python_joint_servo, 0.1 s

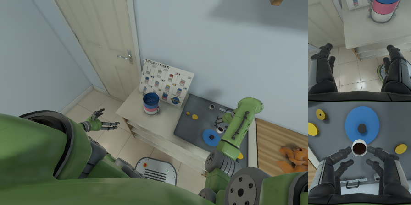R joints 25 -18 71 57 55 -144 -34, 443 -374 107, -1 -2 -100, 42 91 -3, 34, tips 19 -25 147, 18 25 147, -18 24 147, -18 -24 146. L joints 72 -52 67 90 93 -127 45, 330 374 134, 69 -24 -68, -44 -89 -13, 126, tips 18 74 147, 18 -74 147, -18 -74 147, -18 74 147. Torso joints 750. Base. Camera 102 15 765, 55 12 -83, 21 -98 0
right.servo_j([0.437, -0.312, 1.245, 1.001, 0.964, -2.509, -0.592])
right.gripper.move(0.034)
right.move_thumb(0.019, -0.025, 0.147)
right.move_index(0.018, 0.025, 0.147)
right.move_middle(-0.018, 0.024, 0.147)
right.move_ring(-0.018, -0.024, 0.146)
left.servo_j([1.264, -0.909, 1.172, 1.575, 1.631, -2.220, 0.791])
left.gripper.move(0.126)
left.move_thumb(0.018, 0.074, 0.147)
left.move_index(0.018, -0.074, 0.147)
left.move_middle(-0.018, -0.074, 0.147)
left.move_ring(-0.018, 0.074, 0.147)
torso.move(0.750)
base.move(0.000, 0.000, 0.000)

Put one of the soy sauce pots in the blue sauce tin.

right.servo_j([0.309, -0.249, 1.274, 0.919, 0.985, -2.537, -0.560])
right.gripper.move(0.019)
right.move_thumb(0.019, -0.022, 0.146)
right.move_index(0.018, 0.021, 0.146)
left.servo_j([1.264, -0.908, 1.172, 1.574, 1.632, -2.221, 0.791])
